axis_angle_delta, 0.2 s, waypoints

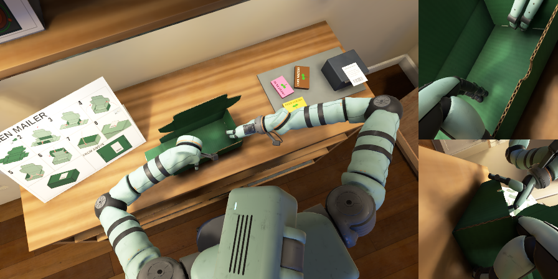R 458 -104 836, 43 28 -86, -2 95 30, 19, tips 10 22 104, 17 53 105, 3 54 105. L 414 60 851, -32 9 -94, -92 22 33, 81, tips 12 11 103, 18 -89 104, 4 -90 105. Base. Camera 132 82 1826, 32 -9 -94, -34 -94 -3

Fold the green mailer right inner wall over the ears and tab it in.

right position: 0.3 -0.3 0.1; rotation: 0.92 -0.32 0.24 0.7; gripper: 0.1; thumb: 0.6 3.3 -1.4; index: -0.1 -1.9 -0.8; middle: 0.1 -1.2 -0.6
left position: -0.2 -0.1 -1.3; rotation: 0.04 1.00 -0.08 3.2; thumb: 0.1 0.0 0.0; index: 0.0 0.0 0.1; middle: 0.4 -1.6 -0.3
base: 0.0 -0.1 -0.1
